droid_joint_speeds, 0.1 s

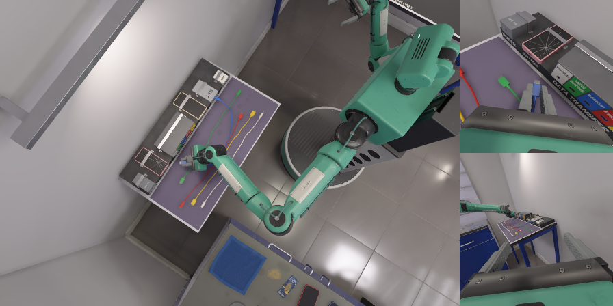R joints 6 14 25 133 -83 87 -34, 440 -225 1055, 40 92 -7, 92 -40 -2, 110. L joints 83 93 -101 103 -143 55 81, 525 720 903, 49 54 -68, 74 -68 -1, 16. Torso joints 602. Base. Camera 243 712 2238, 11 -12 -99, -75 -66 -1

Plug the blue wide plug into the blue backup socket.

[0.00, 0.00, 0.00, 0.00, 0.00, 0.00, 0.00, 0.00, -0.04, 0.12, 0.06, 0.14, 0.16, -0.45, -0.58, 1.00, 0.000, 0.000, 0.000, 0.00]
